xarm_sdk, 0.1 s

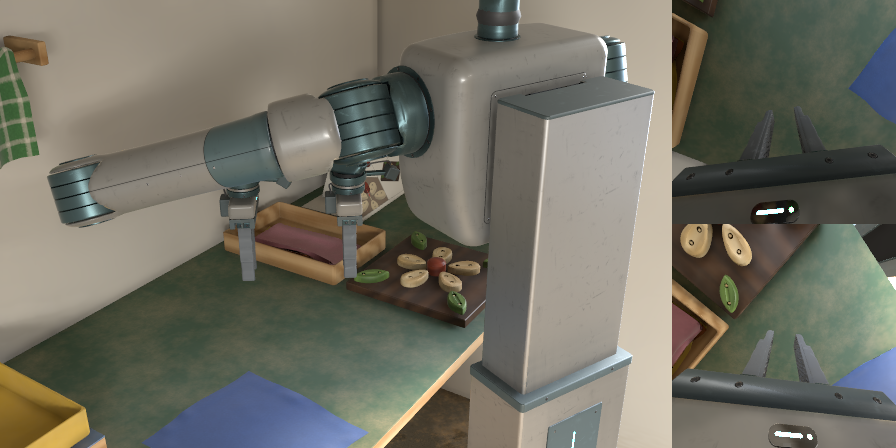R 341 96 127, 0 0 -100, -87 49 0, 36. L 439 271 128, 0 0 -100, -87 49 0, 36. Base. Camera -871 835 890, 78 -46 -43, -51 -86 -2
right.set_servo_cartesian([341.3, 96.1, 127.1, -179.8, -0.1, -119.6])
right.set_gripper_position(240)
left.set_servo_cartesian([438.7, 270.8, 128.1, -180.0, -0.1, -119.4])
left.set_gripper_position(238)
base.move(0.0, 0.0, 0.0)

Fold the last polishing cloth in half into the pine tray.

right.set_servo_cartesian([341.3, 95.9, 127.1, -179.8, -0.1, -119.6])
left.set_servo_cartesian([438.6, 270.6, 128.1, -179.9, -0.1, -119.4])
base.move(0.0, 0.1, 5.2)
